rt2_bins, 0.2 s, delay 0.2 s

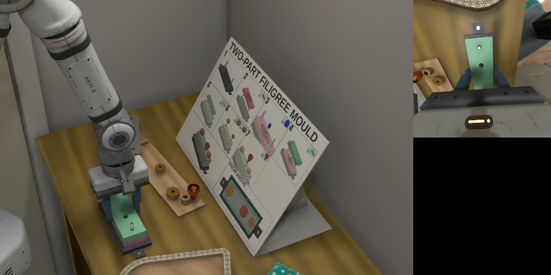R 328 -208 45, -1 0 -100, -83 55 1, 50. Base. Camera -438 -882 1093, 65 40 -65, 52 -86 0

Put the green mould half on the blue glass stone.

0 128 128 128 128 128 128 116 128 128 128
